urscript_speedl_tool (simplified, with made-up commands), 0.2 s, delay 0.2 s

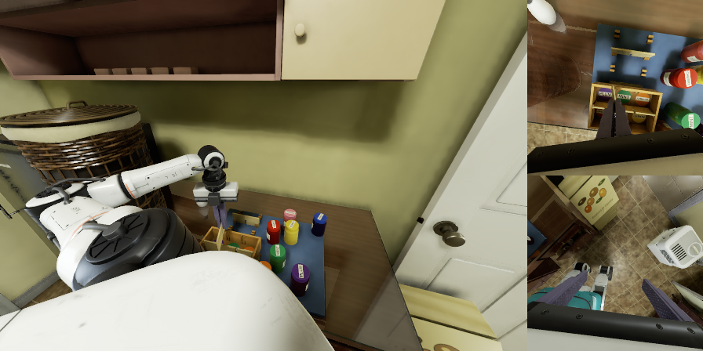R 303 190 -191, 0 100 0, 42 0 -91, 128. L -146 453 462, 0 100 4, 100 0 1, 3. Base. Head 65 29. Camera 582, 0 48 88, 100 0 0

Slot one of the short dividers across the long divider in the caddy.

right: speedl(in_tool([0.000, 0.000, 0.000, 0.00, 0.00, 0.00]), a=5)
right: rq_move(0)
left: speedl(in_tool([-0.031, -0.008, 0.016, -0.02, 0.01, 0.47]), a=5)
left: rq_move(255)
set_base([0.000, 0.000, 0.00])
set_head([0.00, 0.00])
